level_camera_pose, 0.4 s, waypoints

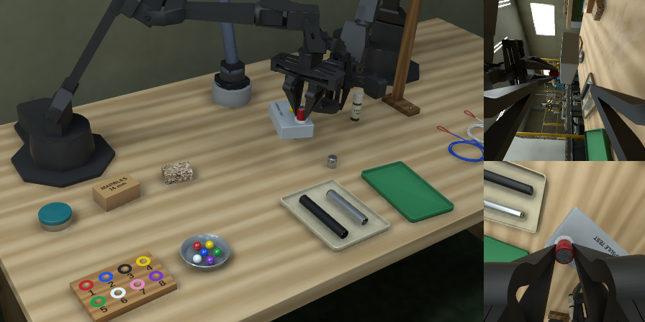R 151 666 1190, 1 100 0, -81 1 59, 19. L 201 696 1312, -49 0 -87, -1 100 0, 66. Camera 1597, 2 55 83, 100 -4 0
R538667547501600500419501559019 L550674578451500413499600500066

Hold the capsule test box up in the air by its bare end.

R539664546501600500436501577015
